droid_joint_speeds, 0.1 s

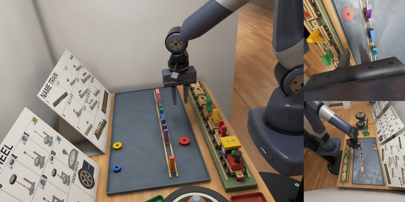R joints 15 22 104 -1 54 75, 412 -96 127, 0 -1 -100, 100 1 0, 28. Torso joints 448. Base. Camera 518 661 601, -1 -85 -52, -99 7 -10

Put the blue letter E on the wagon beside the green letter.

[-0.16, 0.47, -0.43, 0.04, -0.05, 0.03, 0.74, 0.000, 0.000, 0.000, 0.00]
